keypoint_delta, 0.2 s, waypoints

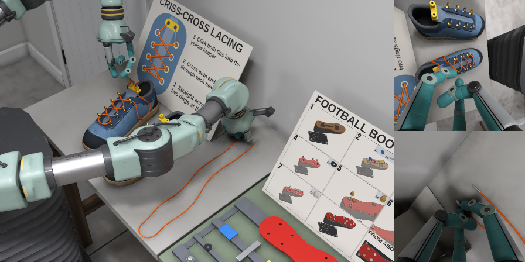R 136 984 1009, 22 91 36, -47 42 -77, 15, tips 0 24 114, 10 6 146, -9 6 146. L -219 810 1063, 2 92 -39, -42 -35 -84, 22, tips 0 -29 103, 12 -7 146, -12 -7 147. Base. Camera 1000, 0 70 72, 100 0 0

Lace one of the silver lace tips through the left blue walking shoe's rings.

R500502500502499503498502496t500500500i502501502m497501502 L501500500501502504497499496t500501498i500500500m500500500 B500500500
